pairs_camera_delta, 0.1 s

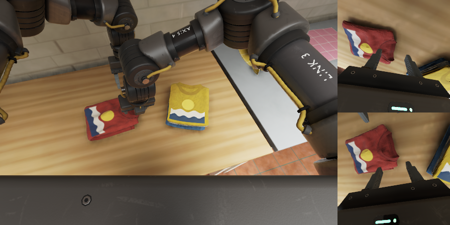R -129 -15 615, -24 26 93, 92 -23 30, 65. L -175 -122 676, -8 67 73, 92 -23 31, 64. Base. Head 0 60. Camera 644, 0 -50 -87

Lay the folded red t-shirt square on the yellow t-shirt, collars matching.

R: position x=-9 y=+12 z=+14 rotation rx=-1.0 ry=+0.2 rz=-0.7 | L: position x=-8 y=+12 z=+14 rotation rx=+1.0 ry=+0.0 rz=+0.0 | base forward=+0 left=+0 turn_left=+0.0 | head pan=-0.2 tilt=-0.1
